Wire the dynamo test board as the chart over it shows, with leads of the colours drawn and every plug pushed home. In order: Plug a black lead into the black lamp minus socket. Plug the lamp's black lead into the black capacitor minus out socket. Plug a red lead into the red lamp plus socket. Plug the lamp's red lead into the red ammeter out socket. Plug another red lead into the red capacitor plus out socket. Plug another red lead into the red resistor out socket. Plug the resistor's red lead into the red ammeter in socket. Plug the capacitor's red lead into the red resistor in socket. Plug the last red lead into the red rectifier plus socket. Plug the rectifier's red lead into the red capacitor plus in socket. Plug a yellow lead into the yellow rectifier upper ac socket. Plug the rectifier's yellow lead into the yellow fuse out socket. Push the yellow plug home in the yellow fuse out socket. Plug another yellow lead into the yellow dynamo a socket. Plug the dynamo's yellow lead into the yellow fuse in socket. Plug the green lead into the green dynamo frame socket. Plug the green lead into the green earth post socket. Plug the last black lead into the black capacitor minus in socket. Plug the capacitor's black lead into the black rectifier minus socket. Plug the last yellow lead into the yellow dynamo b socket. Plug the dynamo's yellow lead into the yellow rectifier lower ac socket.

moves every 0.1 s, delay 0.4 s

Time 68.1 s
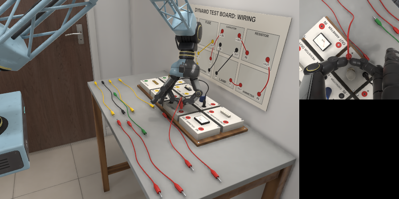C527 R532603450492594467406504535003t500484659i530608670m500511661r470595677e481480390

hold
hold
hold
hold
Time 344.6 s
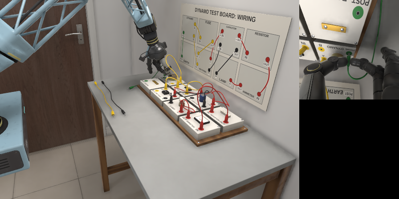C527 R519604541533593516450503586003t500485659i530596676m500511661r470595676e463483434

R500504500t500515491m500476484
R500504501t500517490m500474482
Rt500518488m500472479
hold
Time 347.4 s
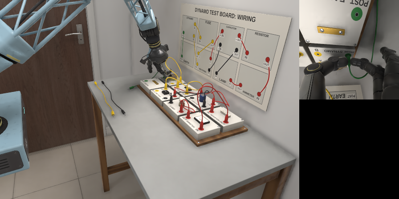C527 R519605540527592527450490586003t500485658i530594676m500512661r470594676e468483428

R500511500
R500512500
hold
hold
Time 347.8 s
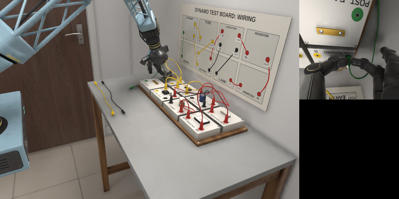C527 R519607540527592527450490586003t500485658i530594676m500512661r470594676e468483428

hold
hold
hold
R500510500t500513492m500478486
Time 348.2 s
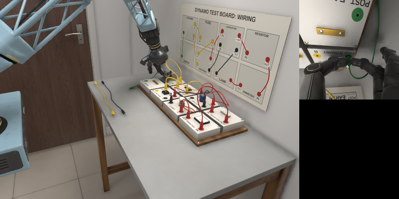C527 R519607540527592527450490586003t500486658i530594676m500512661r470594676e468483428

R500509500t500501500m500499500
R500507500t500499500m500500501
Rm500501500
Rt500498500
R500499500t500498500i500502499m500502500r500502499
Rt500495500i500504498m500506500r500504498
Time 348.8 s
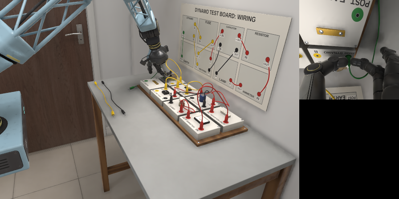C527 R519607540527592527450490586003t500485658i530594676m500512661r470594676e468483428

Rt500493500i500515492m500507499r500517491
Ri500520488r500520489
Ri500520488m500503499r500517490
R499499499t500499500i500516488m500500499r500515489
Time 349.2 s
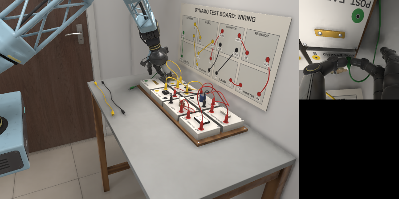C527 R518608540527593527450490586006t500484658i530595676m500513661r470594676e468484428

R492492495t500499500i500511492m500501500r500511492
R484482490m500501500
R481468489i500504497r500504497
R483459490r500501499
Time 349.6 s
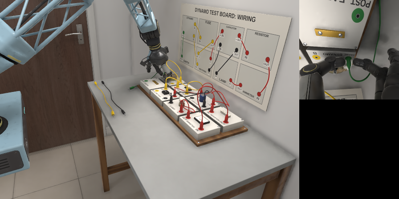C527 R518608540527593527450490586018t500478658i530613666m500520660r470613666e468484428

R487455493
R490456495499500502500
R488471496497500505500r500503497
R483490497494500509500
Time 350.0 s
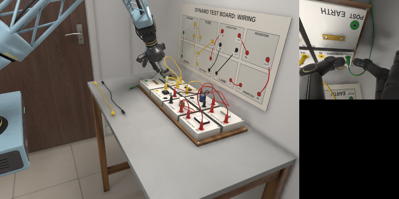C527 R513601537527592527450490586019t500477658i530624658m500520660r470624658e464477424

R474512496490501515500r500504496
R464528495487501521500
R458538494485501525500
R456541494485501526500r500504496e532548521
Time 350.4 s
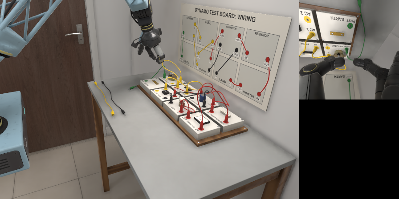C527 R507584534524594526450489586020t500477658i530625657m500521660r470622660e459468417

R463540494488501522500e533551515
R475536495491501516500e528546510
R487532497495501509500
R495528500
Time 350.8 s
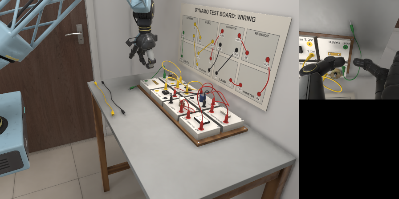C527 R493593531498600508454492588020t500477658i530625657m500521660r470622659e468479422

R498517500
hold
hold
hold
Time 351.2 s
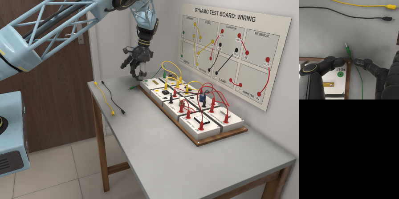C527 R481609529475597495457493590020t500477658i530625657m500521660r470622660e479497427

R495506497500498500500m500499500r500503497
R490512494500496501500t500501500r500504496
R490514495
R494512497500498500500
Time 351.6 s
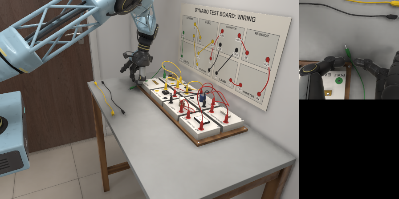C527 R480613529474596495457493590020t500477658i530625657m500521660r470622660e480499428

R497511498
R499510499
R500506499
hold
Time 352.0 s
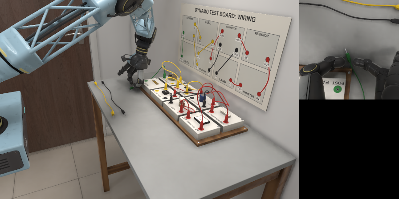C527 R477617527473596494454493588019t500477658i530625657m500520660r470622660e480500428

hold
R500499500t500500501m500498500r500503497
R500497500t500503501m500495500
Rt500504501m500495500
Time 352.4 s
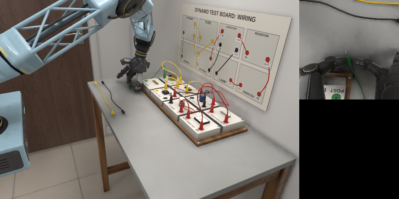C527 R476621527474596493453493588018t500478657i530625657m500520660r470622660e481501429

Rt500505500m500495500
Rt500504500m500495500
Rt500504500m500495500
Rt500500499m500497498
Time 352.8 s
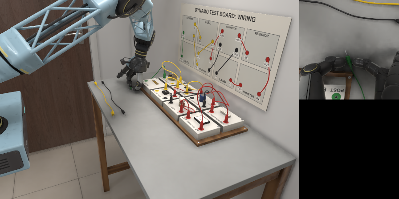C527 R476620527474596493453493588014t500479658i530625657m500517660r470621660e480501429

R500500500t500504497i500497503m500491495r500501499
Rt500507495i500493506m500486491r500497503
Rt500508494i500491508m500486491r500493505
Rt500510495i500492507m500485492r500492506
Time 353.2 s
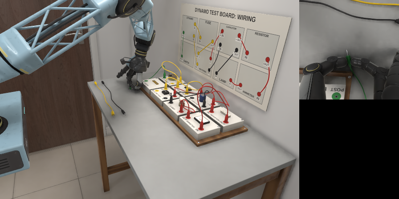C527 R476620527474596494453493588007t500483659i530625657m500513661r470621661e480501429

Ri500492506r500493505
Ri500492506r500492505
Rr500492505
Ri500495504m500485491r500492505
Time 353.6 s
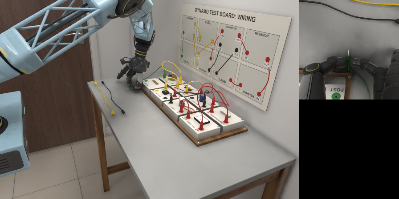C527 R476620527474596494453493588004t500483657i530618663m500511659r470616665e480501429

Ri500497502r500492505
R500499500
R500488499
R500477500499499499500r500492505
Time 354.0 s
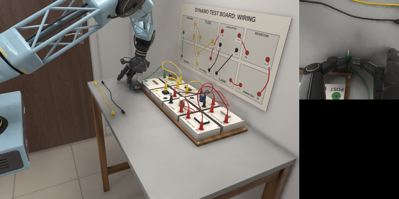C527 R476620527474596494453492588004t500484658i530611669m500511660r470612667e481501428

R501470501500497498500r500492504
R502470503502493496500
R505476505504487494500
R507483507507481491500r500495502
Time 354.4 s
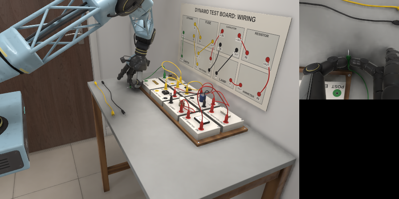C527 R476618527473596494453492588004t500484658i530607671m500511660r470606671e480500428

R509488509510477490500
R509489509512474489500
R511490509513473490500
R511490510514473491500
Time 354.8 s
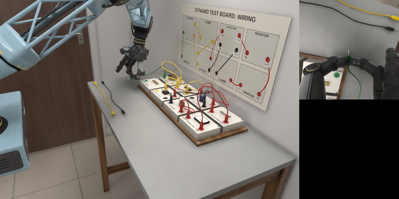C527 R478605528482598495440492579004t500484658i530607671m500511660r470598675e477493426

R511491509516473493500
R511491509517473495500
R512492508517474497500
R512494509516475498500
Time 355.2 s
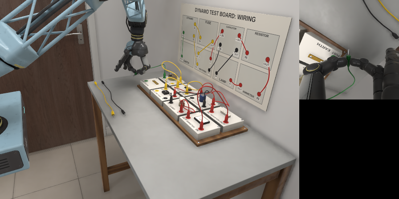C527 R482601532495600507416492553004t500484658i530607671m500511660r470595676e476487421

R511499507514479500500
R508507505511484501500
R505520504507490501500
R502530502
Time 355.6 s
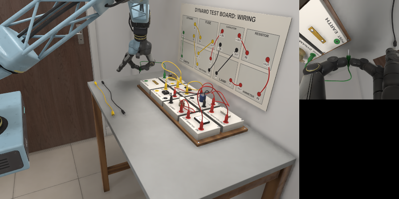C527 R488597538495595531401492508004t500484658i530607671m500511660r470595676e483490409

R500531501501499500500
R500525500
R500514499501500500500
R500505499
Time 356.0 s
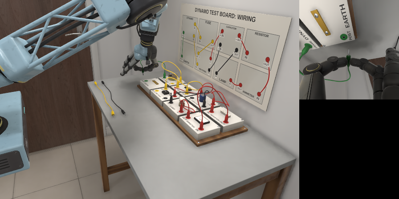C527 R490602540487590542401492486004t500484658i530607671m500511660r470595676e493502401

hold
hold
hold
R500497495
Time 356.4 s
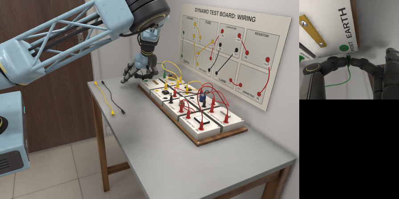C527 R490611540487590542401492485004t500484658i530607671m500511660r470595676e495508402

R500493491499500500500
R501491491498500500500
R501491493497500500500
R501492492497500500500
R501492490496500500500
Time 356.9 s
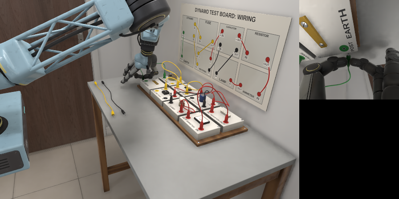C527 R491610539487590543401492485004t500484658i530607671m500511660r470595676e495507401

R502494490496500500500t500507495i500499500m500490494r500499501
R502496492497499499500t500504497m500494497r500498501
R501498493498499499500i500498501r500499500
R501498494498500500500i500495503
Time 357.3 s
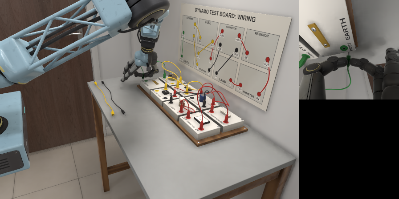C527 R491607536487591540401492486003t500484658i530607671m500511660r470595676e494504399

R501497497i500494503
R501494499
R500486500t500506497m500492496r500501500
R500479500i500497501
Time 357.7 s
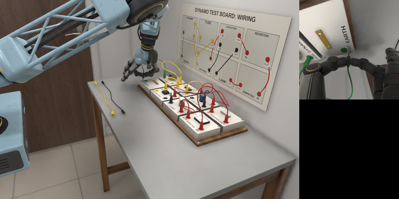C527 R491605532487593536401492485004t500484658i530606671m500511660r470594677e493502398

R502476496500502498500i500496502
R505479492500503496500e492482490
R506491490500504495500i500496501m500491495
R507505490500505496500
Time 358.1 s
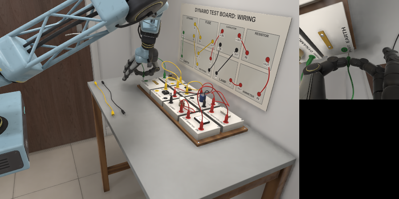C527 R492602531487593535401492486004t500484658i530600674m500511660r470594676e493500397

R505515493
R502517497500501499500
R500512499
R499504500
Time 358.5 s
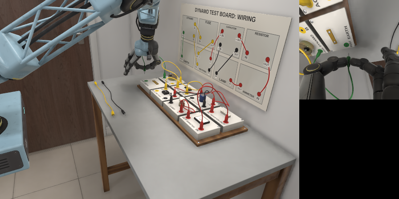C527 R494594528493593535401497490003t500484658i530596676m500512661r470595676e489493394

R500500500
hold
hold
hold
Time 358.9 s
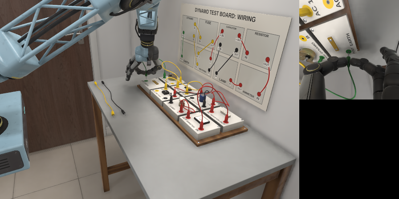C527 R495600527496594535400499492003t500484658i530594676m500512661r470595676e489493394

R500503500504500501500t500506497i500501500m500489494r500501500
R500507500507500503500t500508495i500502500m500486491
R501507500505500502500t500510495i500501500m500484490
R500505502r500499500
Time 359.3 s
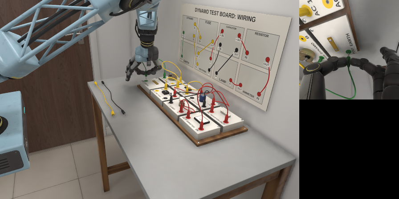C527 R495600527496594535400499493003t500484658i530594676m500512661r470595676e489493395

R498505503m500483490
R500505501t500510494
R501505499500500501500t500511494m500482489
R500507499t500513492m500480487
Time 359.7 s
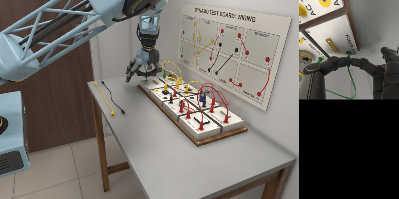C527 R495602527494591541400497492003t500484658i530596676m500511661r470596676e491496391

R500508499500500504500t500515491m500477485
R500509499499500506500t500516489m500475483
R501506500499500505500t500518488m500473481
R500504500500500503500
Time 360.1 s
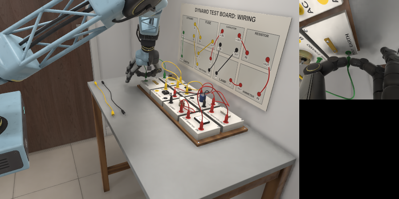C527 R495603528494591542400496492003t500484658i530595676m500511660r470595676e492497392

R499504500
hold
hold
hold
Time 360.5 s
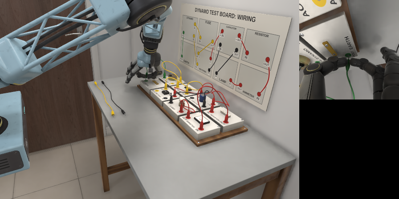C527 R495605527488590541401491493003t500484659i530595676m500511660r470595676e495502391

hold
hold
R499502500
R500500500
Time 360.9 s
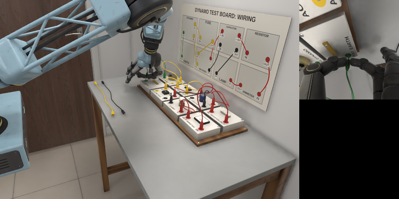C527 R495605527488590542401490493003t500484659i530595676m500511660r470595676e495503390

R500499501
R500497500500500499500t500519487i500499500m500474483
R500496499500500495500
R499496498498500490500
R498497499497500488500
